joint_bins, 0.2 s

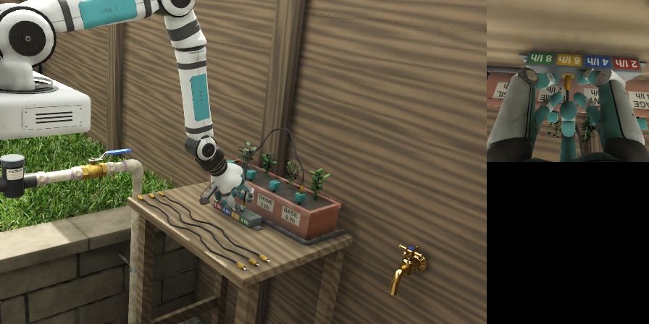R joints 4 66 103 0 -31 -42, 689 -42 869, 68 -5 -73, 59 63 50, 35, tips 0 -37 147, 35 -11 147, 11 15 147, 13 -17 93, -17 -6 147. Torso joints 865. Camera -270 -1042 1432, 65 69 -31, 75 -66 10

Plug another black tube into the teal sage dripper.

128 108 151 128 127 128 56 128 128 128 128 128 128 128 128 128 128 128 128 128 128 128 128
